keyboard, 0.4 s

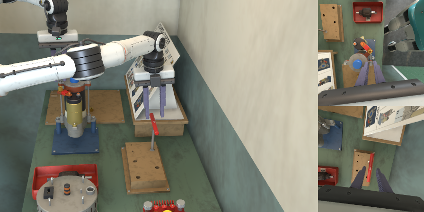R 29 668 1197, 8 100 1, 98 -8 16, 39. L -311 599 1298, -1 100 0, -95 -1 -32, 19. Base. Camera 846, 3 47 88, 100 -7 0

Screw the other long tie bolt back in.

L> q50
